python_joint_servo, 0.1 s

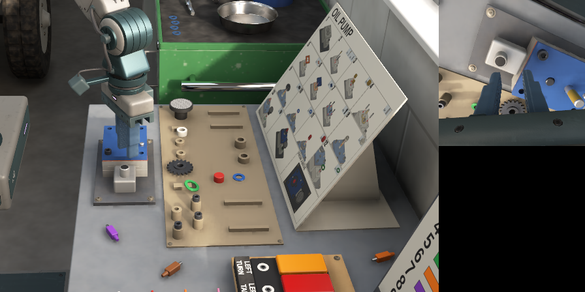R joints -11 18 -52 112 17 58 103, 416 -234 83, 0 0 -100, -47 88 0, 25. Torso joints 422. Base. Camera 431 -1311 766, 12 84 -53, 99 -11 5
arm.servo_j([-0.185, 0.309, -0.908, 1.958, 0.288, 1.011, 1.797])
arm.gripper.move(0.025)
torso.move(0.422)
base.move(0.000, 0.000, 0.000)

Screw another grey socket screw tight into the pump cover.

arm.servo_j([-0.054, 0.361, -0.783, 1.864, 0.293, 1.039, 1.378])
arm.gripper.move(0.028)
